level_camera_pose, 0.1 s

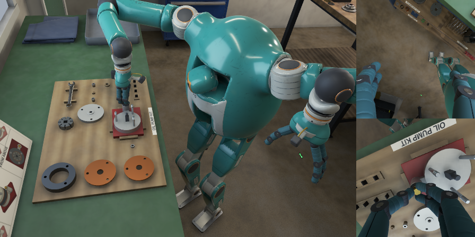R -158 738 852, 0 100 0, -14 0 -99, 0, tips 0 -10 145, 12 8 146, -12 6 146. L 341 557 451, -1 100 -1, -66 0 75, 126, tips 0 75 145, 12 -74 147, -12 -74 147. Base. Camera 822, 5 69 72, 100 -7 0
R461684463500600500486500401000t500500500i500500500m500500500 L585639363499600499434500575126t500500500i500500500m500500500 B500500500

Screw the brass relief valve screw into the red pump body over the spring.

R461685463500600500442500418000t500510495i500494498m500494497
